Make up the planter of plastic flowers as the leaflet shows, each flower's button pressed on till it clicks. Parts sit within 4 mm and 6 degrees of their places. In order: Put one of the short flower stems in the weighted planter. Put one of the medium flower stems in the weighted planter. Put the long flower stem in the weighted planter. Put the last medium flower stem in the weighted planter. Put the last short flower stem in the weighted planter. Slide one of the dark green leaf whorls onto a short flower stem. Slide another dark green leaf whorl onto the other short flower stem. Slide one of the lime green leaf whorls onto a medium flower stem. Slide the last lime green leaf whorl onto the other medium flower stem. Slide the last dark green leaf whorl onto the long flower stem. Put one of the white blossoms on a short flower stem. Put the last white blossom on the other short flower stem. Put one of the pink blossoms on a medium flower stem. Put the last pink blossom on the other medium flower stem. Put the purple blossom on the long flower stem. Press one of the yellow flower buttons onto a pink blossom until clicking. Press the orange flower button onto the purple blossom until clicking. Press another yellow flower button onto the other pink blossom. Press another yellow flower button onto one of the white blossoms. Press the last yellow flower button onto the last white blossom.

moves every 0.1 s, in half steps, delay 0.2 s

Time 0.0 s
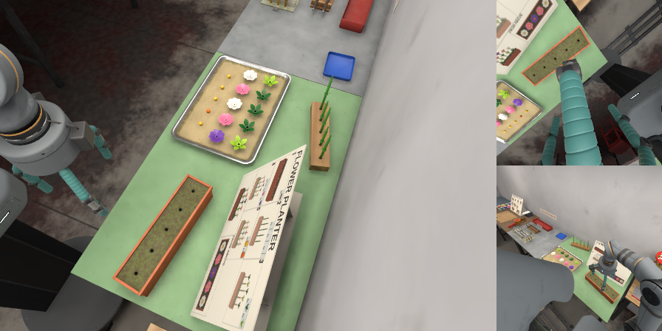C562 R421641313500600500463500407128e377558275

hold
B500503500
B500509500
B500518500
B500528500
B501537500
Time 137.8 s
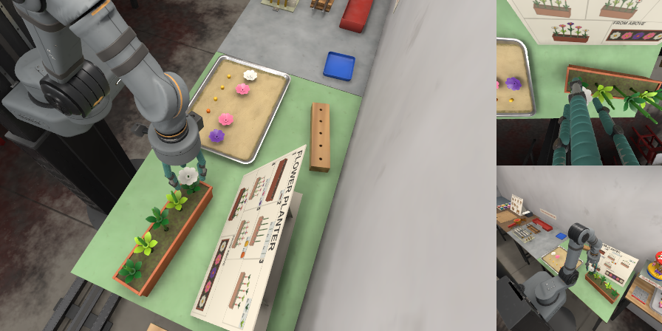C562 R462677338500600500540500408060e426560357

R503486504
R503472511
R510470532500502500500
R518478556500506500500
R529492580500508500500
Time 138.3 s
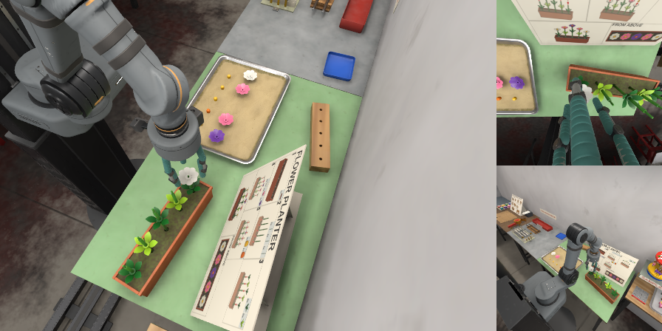C562 R463672341500600500539500408060e424559360

R534508596500508500500
R536518601500508500500
R536524601502510501500
R534526600502510501500
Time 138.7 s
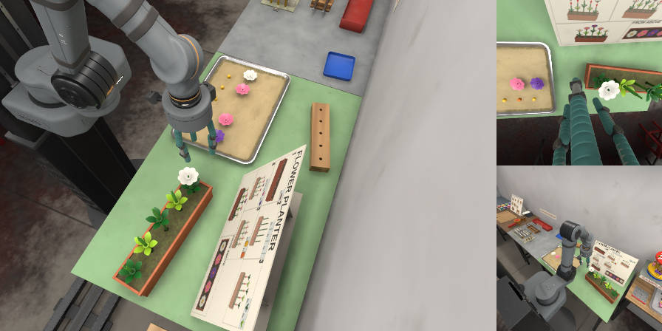C562 R470673360500600499533499406060e428558370

R535526599501510498500
R534528600501510498500
R534528600503508499500
R535528599503508499500
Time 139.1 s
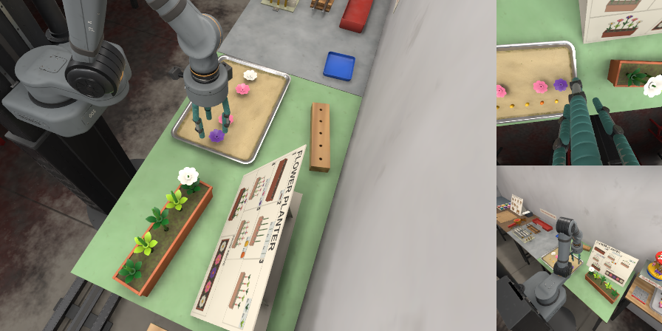C562 R478679382499600499525500403060e439561382

R535528599501510498500
R534528600501510498500
R534528600501508498500
R535528599501508498500
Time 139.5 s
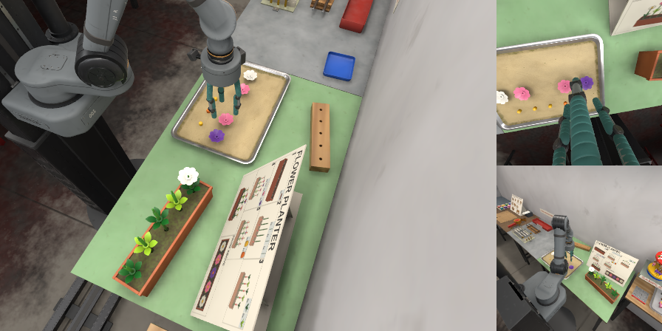C562 R484684401499600499519500402060e447564393

R535526599503510499500
R535526599503510499500
R535528599501508498500
R534528600502508496500
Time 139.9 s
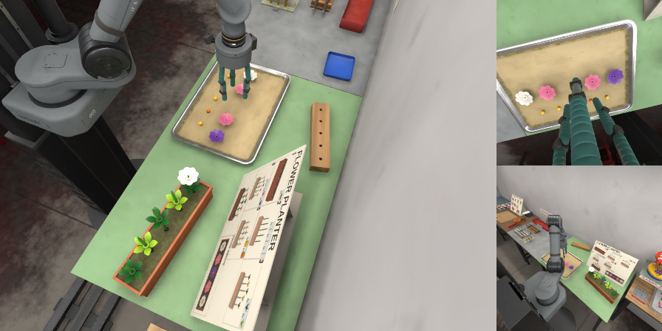C562 R492690423499600500512500401060e456570408

R535528599502510496500
R536528597501510498500
R533530593503508499500
R529530580503506499500
